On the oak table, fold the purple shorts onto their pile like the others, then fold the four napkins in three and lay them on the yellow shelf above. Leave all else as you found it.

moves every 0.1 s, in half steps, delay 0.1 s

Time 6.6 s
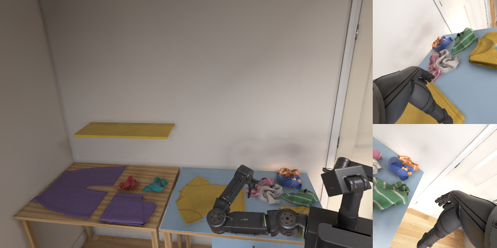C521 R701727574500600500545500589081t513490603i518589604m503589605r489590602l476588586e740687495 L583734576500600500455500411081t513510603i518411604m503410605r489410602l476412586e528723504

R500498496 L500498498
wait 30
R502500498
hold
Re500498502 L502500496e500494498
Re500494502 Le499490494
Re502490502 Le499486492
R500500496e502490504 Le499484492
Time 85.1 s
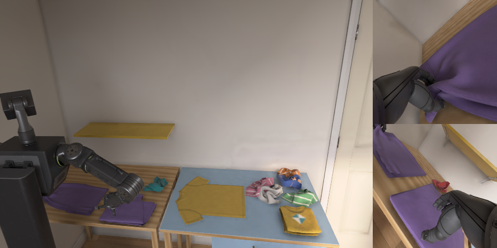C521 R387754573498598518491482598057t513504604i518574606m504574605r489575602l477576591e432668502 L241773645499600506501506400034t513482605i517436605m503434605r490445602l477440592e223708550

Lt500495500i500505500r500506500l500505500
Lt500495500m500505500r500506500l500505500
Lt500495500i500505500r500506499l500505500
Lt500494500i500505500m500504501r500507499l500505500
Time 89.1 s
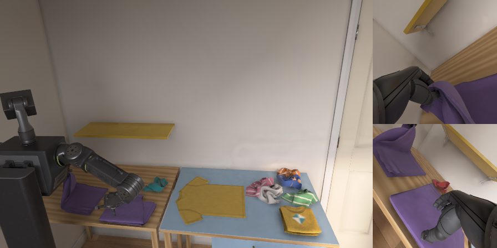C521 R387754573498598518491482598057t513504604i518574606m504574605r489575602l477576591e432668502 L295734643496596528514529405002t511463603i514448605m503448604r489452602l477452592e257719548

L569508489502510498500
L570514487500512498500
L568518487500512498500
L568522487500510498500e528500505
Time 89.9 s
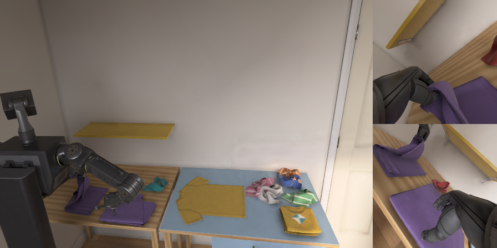C521 R387754573498598518491482598057t513504604i518574606m504574605r489575602l477576591e432668502 L320740640499595530503530405002t511462603i514448605m503448604r489452602l477452592e268719550

L558534488498510498500e512498523
L556536487498510500500e507496529
L554540487498510500500e509496527
L549544489496510500500e507494531
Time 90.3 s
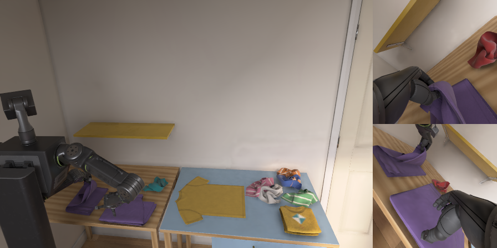C521 R387754573498598518491482598057t513504604i518574606m504574605r489575602l477576591e432668502 L331746638501596529497529404002t511462603i514448605m503448604r489452602l477452592e270719554

L547550489496510498500e509494533
L547552489498510498500e508492539
L543552490498510500500e508492537
L533542491498508500500e509492533
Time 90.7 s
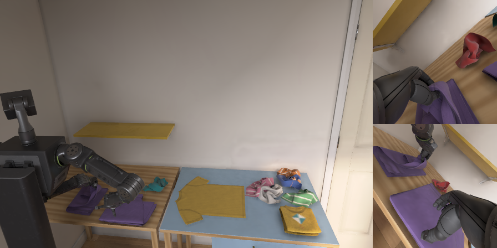C521 R387754573498598518491482598057t513504604i518574606m504574605r489575602l477576591e432668502 L339754636503596528492528404002t512462603i513448605m503449604r489452602l477452592e271718560

L521530494498506500500e506494525
L511514495e503496514
hold
hold
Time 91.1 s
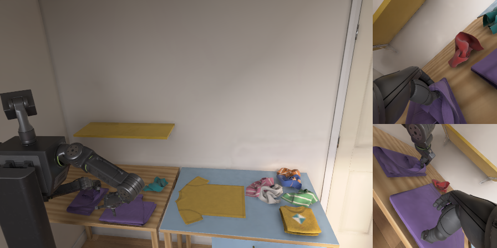C521 R387754573498598518491482598057t513504604i518574606m504574605r489575602l477576591e432668502 L344761635503596527488527404002t512462603i513448605m503449604r489452602l477452592e272716565

hold
hold
L497502492
L498506484
L498508480
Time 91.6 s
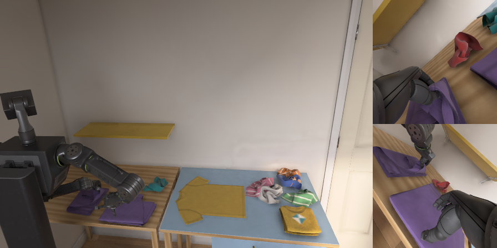C521 R387754573498598518491482598057t513504604i518574606m504574605r489575602l477576591e432668502 L344761635504596527488527404002t512462603i513448605m503449604r489452602l477452592e272716565

L498510478
L496510478
L496510478
hold
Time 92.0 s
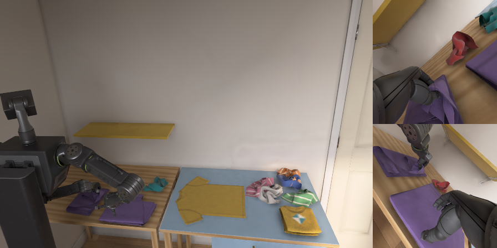C521 R387754573498598518491482598057t513504604i518574606m504574605r489575602l477576591e432668502 L344763631504596527488527404002t512462603i513448605m503449604r489452602l477452592e272717562

L497502492
hold
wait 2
Lt505473484i503518493m501506498r500498501l499497501
Lt502497498i503503499m500493501r499487502l498486502
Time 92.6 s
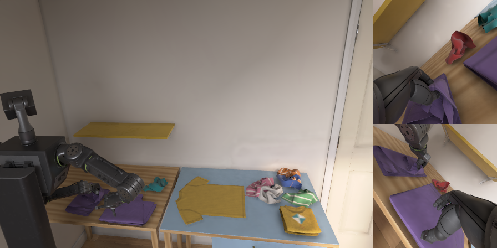C521 R387754573498598518491482598057t513504604i518574606m504574605r489575602l477576591e432668502 L343764630504596527488527404002t512462603i514448605m503449604r489452602l477452592e271717561

Lt501526503i502482501m500481502r500475501l499474500
Lt500537502i503474500m500477501r500473499l501478498
Lt500538500i502475499m500481500l501487497
Lt500519498i501488499l501492497
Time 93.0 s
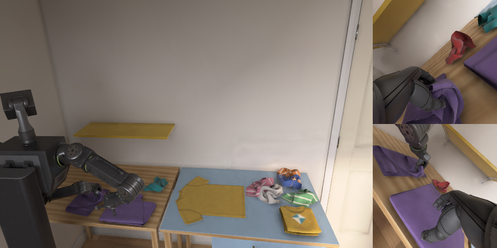C521 R387754573498598518491482598057t513504604i518574606m504574605r489575602l477576591e432668502 L343764630504596527488527404049t513490606i517428606m503428606r489426603l476427592e271717561

Lt500505499i500497500l500494498
Li500501500l500494498
hold
hold
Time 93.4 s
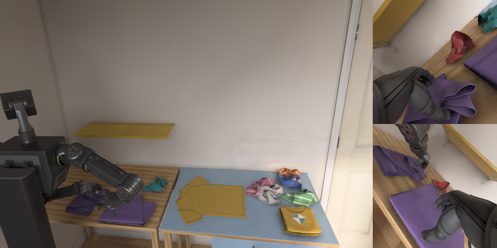C521 R387754573498598518491482598057t513504604i518574606m504574605r489575602l477576591e432668502 L343764630504596527488527404067t513501604i517421605m503422606r489421602l477421590e271717561

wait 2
L502492498
L506480497502500500500
L508462497
L506446497500502500500
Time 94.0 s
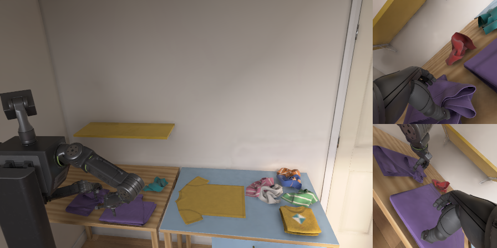C521 R387754573498598518491482598057t513504604i518574606m504574605r489575602l477576591e432668502 L344762629504596527488527405066t513500605i518422605m503422606r489421602l477420590e272717561

L496436498498506500500
L480430500496512502500e471500513
L464434502494516501500e452500517
L449438503492518501500e442498520
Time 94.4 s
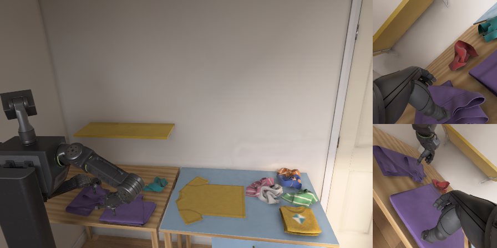C521 R387754573498598518491482598057t513504604i518574606m504574605r489575602l477576591e432668502 L343750629504597525484526405066t513500605i518422605m503422606r489421602l477420590e270717561

L443452506490520503500
L439464508490524503500
L439476512491528505500
L436482514491530505500
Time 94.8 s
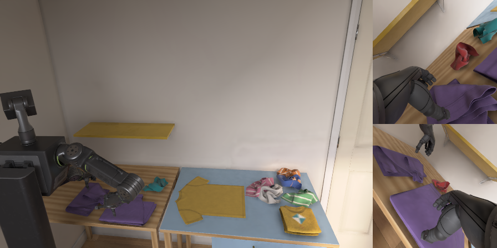C521 R387754573498598518491482598057t513504604i518574606m504574605r489575602l477576591e432668502 L333743630506598519471520406066t513500605i518422605m503422606r489421602l477420590e259717565

L434484516489532505500
L430486519489534505500
L426488521489534505500
L423490523490532503500
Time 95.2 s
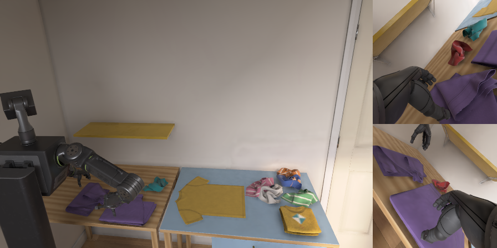C521 R387754573498598518491482598057t513504604i518574606m504574605r489575602l477576591e432668502 L322740633505599513452514413066t513500605i518422605m503422606r489421602l477420590e245713570

L427494523492528503500
L438494520494524503500
L456496514494516501500e454466522
hold
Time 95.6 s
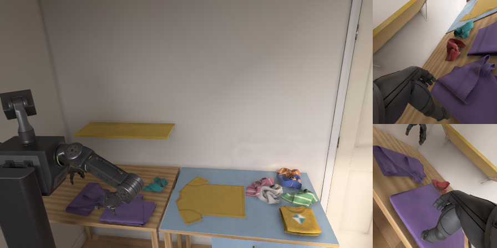C521 R387754573498598518491482598057t513504604i518574606m504574605r489575602l477576591e432668502 L310739637505600507438509422066t513500605i518422605m503422606r489421602l477420590e231706575

L490500501
L496500500500500500500
hold
hold
R498500498
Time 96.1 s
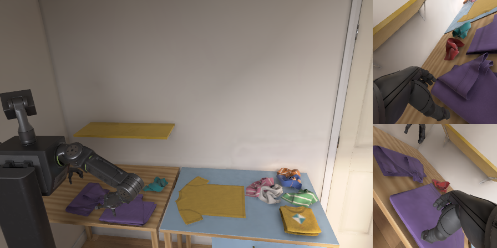C521 R387754573498598518491482598057t513504604i518574606m504574605r489575602l477576591e432668502 L308739637505600506436507423066t513500605i518422605m503422606r489421602l477420590e228703577

Re494502497 L498500498e502494498
Re489500493 Le502486496
R498500498e483498490 Le505476492
R498500498e479496490 Le505470490
Re477494490 Le507466491
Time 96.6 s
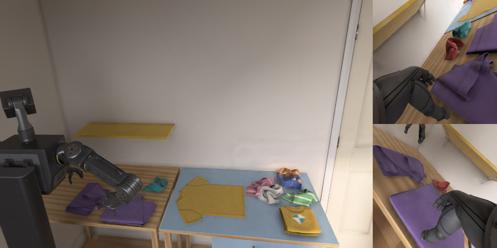C521 R387754573498598518491482598057t513504604i518574606m504574605r489575602l477576591e431668501 L308739637505600506437507423066t513500605i518422605m503422606r489421602l477420590e228701577

Re475492489 Le507464489
Re475492489 Le507464491
Re477490492 Le507468491
R498498498e482492494 Le507474493
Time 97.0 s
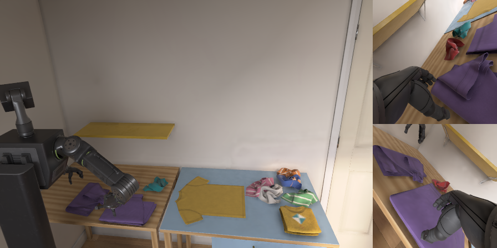C521 R387754573498598518491482598057t513504604i518574606m504574605r489575602l477576591e426667499 L308739637505600506436507423066t513500605i518422605m503422606r489421602l477420590e229695575

Re488492497 L498498498
hold
hold
hold
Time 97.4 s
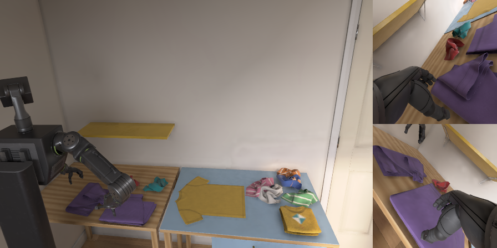C521 R387754573498598518491482598057t513504604i518574606m504574605r489575602l477576591e424666498 L308739637505600506436507423066t513500605i518422605m503422606r489421602l477420590e230691574

hold
L498498500
L494502503500504502500e502502500
L487506513501508506500e508504499
L476512524501514510500e513508495
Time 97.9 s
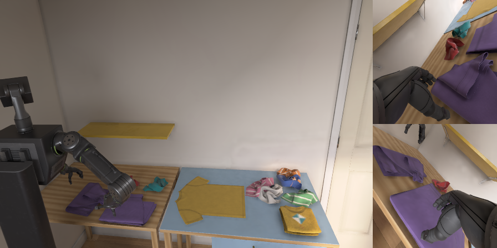C521 R387754573498598518491482598057t513504604i518574606m504574605r489575602l477576591e424666498 L308740638504600506435507424066t513500605i518422605m503422606r489421602l477420590e230691574

L463516532501520514500e519510494
L452522537499526514500e523514492
L446528537499532512500e527516489
L442532534501536506500e529518487
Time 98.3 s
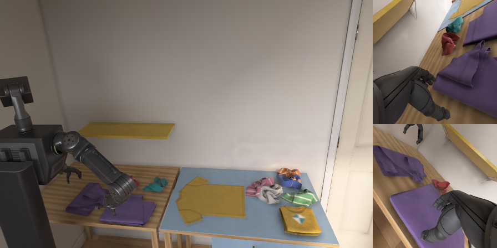C521 R387754573498598518491482598057t513504604i518574606m504574605r489575602l477576591e424666498 L301743644497600505426501433066t513500605i518422605m503422606r489421602l477420590e233693573

L441534528504540502500e530518485
L442534522506540497500e530518483
L446534515511538491500e530516483
L453532509513532487500e528514483
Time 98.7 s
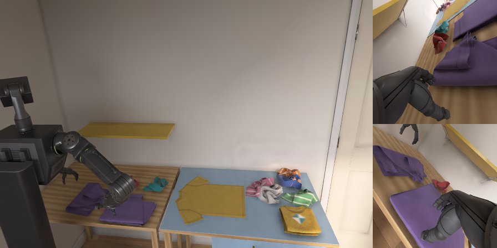C521 R386754573498598518491482598057t513504604i518574606m504574605r489575602l477576591e424666498 L291749649498600507412502452066t513500605i518422605m503422606r489421602l477420590e238696571

L461528504516526485500e524512484
L470522501515520487500e519510486
L478516498513514491500e513506489
L488508499509508495500e507504495
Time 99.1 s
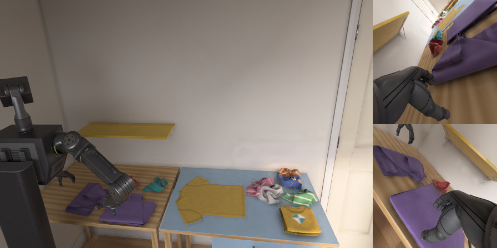C521 R386754573498598518491482598057t513504604i518574606m504574605r489575602l477576591e424666498 L285754650507599515407512466066t513500605i518422605m503422606r489421602l477420590e242698568

L494504499
hold
hold
hold
B501501497
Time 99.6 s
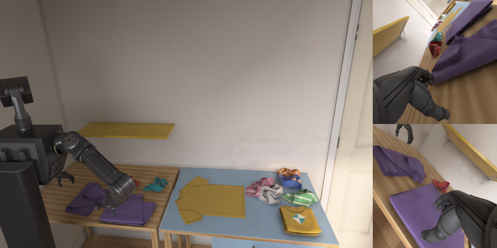C521 R386754573498598518491482598057t513504604i518574606m504574605r489575602l477576591e424666498 L284755650510598518406515470066t513500605i518422605m503422606r489421602l477420590e243699567

B506504485
B514508467
B520512451
B523514443
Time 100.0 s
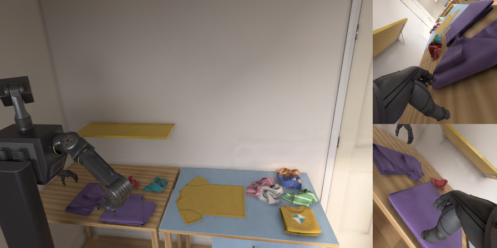C521 R388754572499598518495482598057t513504604i518574606m504574605r489575602l477576591e421666496 L289754654511598518405515474066t513500605i518422605m503422606r489421602l477420590e244699574

B522514445
B518511455
B511507471
hold
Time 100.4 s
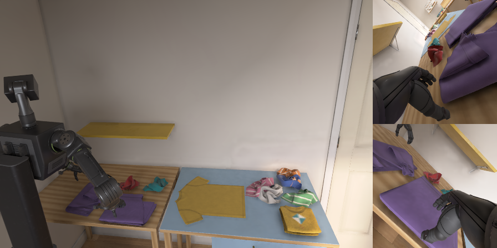C521 R390754571502598517512482598057t513504604i518574606m504574605r489575602l477576591e412666489 L307756668514598515402515490066t513500605i518422605m503422606r489421602l477420590e249699594

hold
hold
hold
hold
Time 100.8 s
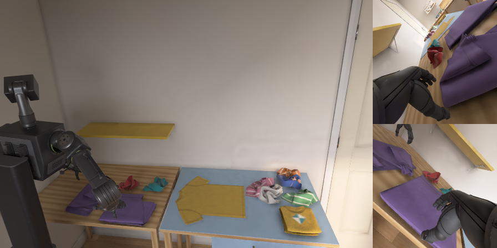C521 R391754569502598518513482598057t513504604i518574606m504574605r489575602l477576591e410665488 L308755667514598515402515491066t513500605i518422605m503422606r489421602l477420590e249699596

hold
hold
L498498496
hold
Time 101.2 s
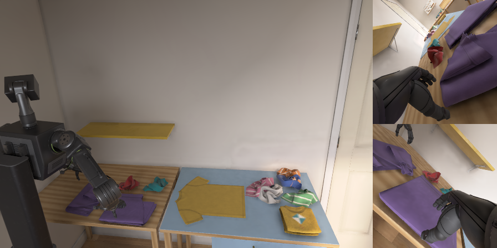C521 R391754570502598518513482598057t513504604i518574606m504574605r489575602l477576591e410666488 L308755668514598515402515491066t513500605i518422605m503422606r489421602l477420590e250699596

hold
hold
R485496509t500501500i500499500m500499500r500499500l500499500 Lt500499500i500502500m500501500r500501500l500501501
R470490519t500504500 Lt500495500i500506500m500505500r500504500l500504502
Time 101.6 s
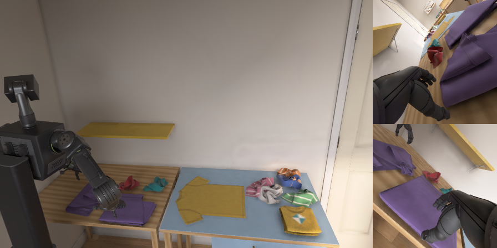C521 R391754570502598518513482598057t513504604i518574606m504574605r489575602l477576591e410666488 L308755667514598515402515491066t513500605i518422605m503422606r489421602l477420590e249699596

R448484533500502500500t500510500i500496500m500498500
R434482542t499500500i500499500m500499500 L500498500t500496500i500504500m500505500r500504500l500504501
R423480547500502500500t500497500 Lt500495500i500503500m500501499r500503500
R419482546500502500500 Lt501484499i500509500m500504499
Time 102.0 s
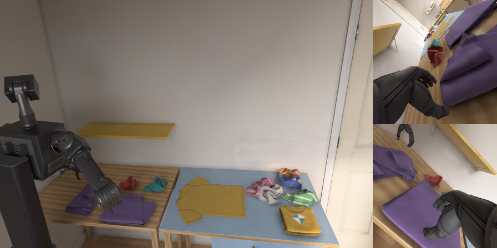C521 R382752576503598518514482597051t512509605i518572606m504573605r489574602l477575591e409670490 L308755667514598515402515491055t513495605i518428605m503427606r489426602l477427592e250699596

R419484546 Lt500498500i500502500m500501500
R419486546500502500500e459558530 L500498498t500503500i500497500r500501500
R419488544 Li500495500
R417488544500502502500 Lm500499500
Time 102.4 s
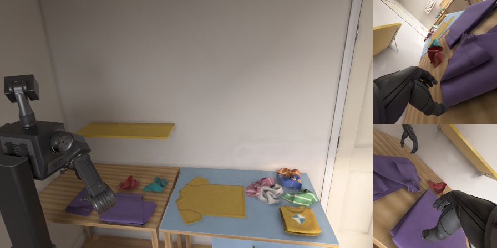C521 R369750583503598517515482597054t513506604i518573606m504573605r489574602l477575591e402680495 L308755667514598515402515491048t513490605i518431605m503429605r489427602l477428593e250699596

R417490542500502502500 L500500500
R417492542500502502500 L500500500t500501500
R418496540502506502500 L502498500
R418498538502510504500
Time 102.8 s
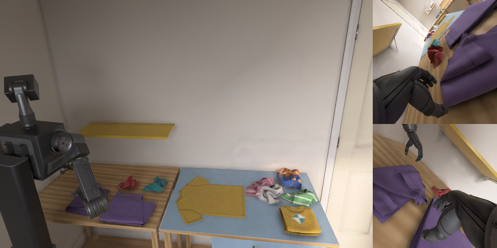C521 R353748592503599517517483597054t513506604i518573606m504573605r489574602l477575591e392690500 L308755668514598515402515491053t513493605i518428605m503428605r489427602l477428593e250699596

R416500536503516506500e411540529
R414502534503518508500
R414504532503520508500
R415506530503522508500 L502498500
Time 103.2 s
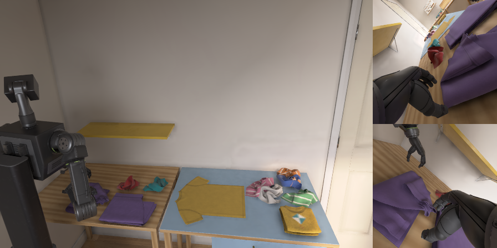C521 R338748598501598518527482595054t513506604i518573606m504573605r489574602l477575591e376697505 L309755668514598515402515491053t513493605i518428605m503428605r489427602l477428593e250699596

R413508526503522508500
R411510523503522510500e406510531
R409512521503520510500e412504534 L502498498
R410514519503520510500e418502538
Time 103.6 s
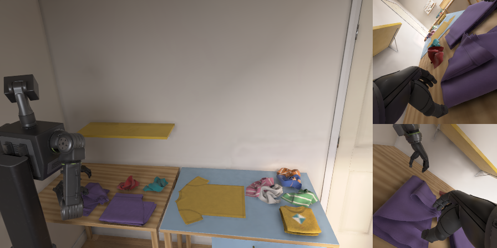C521 R325750603499598519538483591054t513506604i518573606m504573605r489574602l477575591e358700510 L309755668514598515402515491053t513493605i518428605m503428605r489427602l477428593e250699596

R410516517503520508500e433502550
R412516515503520508500e450504561 L502498498
R426514513503518508500e468506563
R443512508501514506500e481504554
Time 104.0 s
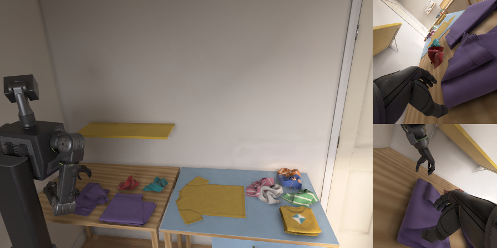C521 R308753606496598521551483585054t513506604i518573606m504573605r489574602l477575591e345701518 L309755668514598515402515491053t513493605i518428605m503428605r489427602l477428593e250699597

R468508503e490502535
hold
R498500498500500502500
hold
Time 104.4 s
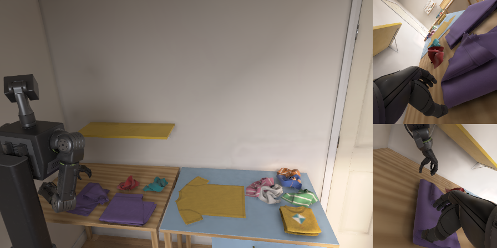C521 R301755608495597522556484581054t513506604i518573606m504573605r489574602l477575591e343701525 L309755668514598515402515491053t513493605i518428605m503428605r489427602l477428593e251699597

hold
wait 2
L502498498
L504498496
hold
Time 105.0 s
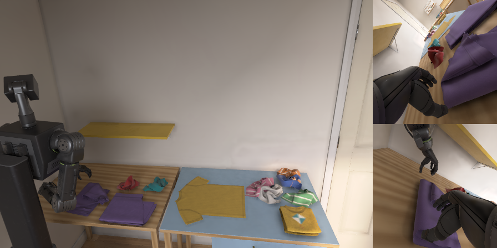C521 R301755608495597522556485581054t513506604i518573606m504573605r489574602l477575591e343701525 L309755668514598515402515491053t513493605i518428605m503428605r489427602l477428593e251699597

hold
hold
R502508496 L502508498
R504520496e513506513 L502518498
R507534495e522508524 L504534496500500498500
